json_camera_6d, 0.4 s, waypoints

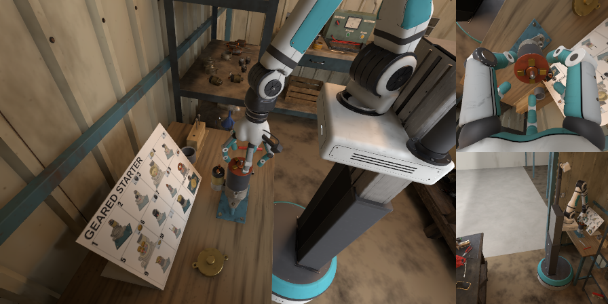R 51 16 655, -15 72 68, -93 -34 16, 88, tips 0 -51 146, 49 -16 146, 31 42 146, -31 43 147, -49 -16 146. Camera 1498, 8 -71 -70
{"arm": {"position": [0.051, 0.016, 0.655], "rotation": [-0.343, 0.604, -0.720, -0.928, -0.337, 0.159], "gripper": 0.088, "thumb": [0.000, -0.051, 0.146], "index": [0.049, -0.016, 0.146], "middle": [0.031, 0.042, 0.146], "ring": [-0.031, 0.043, 0.147], "little": [-0.049, -0.016, 0.146]}}

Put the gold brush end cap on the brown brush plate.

{"arm": {"position": [0.076, 0.064, 0.602], "rotation": [-0.323, 0.516, -0.793, -0.911, -0.398, 0.112], "gripper": 0.088, "thumb": [0.000, -0.051, 0.146], "index": [0.050, -0.015, 0.146], "middle": [0.031, 0.042, 0.146], "ring": [-0.030, 0.042, 0.147], "little": [-0.049, -0.016, 0.146]}}
